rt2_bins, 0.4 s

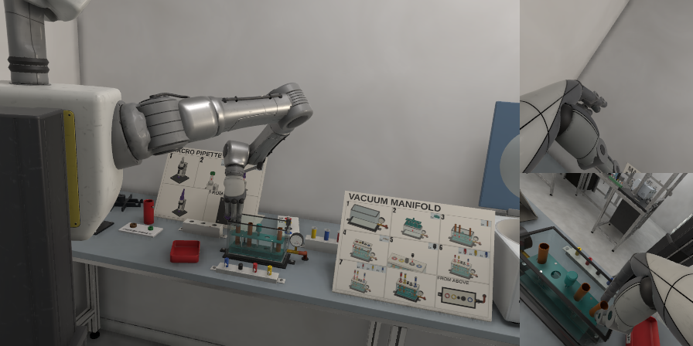R 460 -435 918, 3 -6 -100, -99 11 -4, 4, tips 16 35 134, 17 63 135, 7 47 76, -11 45 67. L 598 99 1222, 54 -83 -16, -81 -45 -38, 104, tips 9 10 133, 25 -112 135, 7 -113 135, -11 -113 131. Base. Camera -732 -347 1416, 96 -12 -27, -10 -99 7

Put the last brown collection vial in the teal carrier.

0 128 128 128 128 128 128 238 128 125 128 128 131 128 128 128 128 128 128 128 128 128 128 128 128 128 0 128 128 128 128 128 128 128 128 128 128 128 128 128 128 128
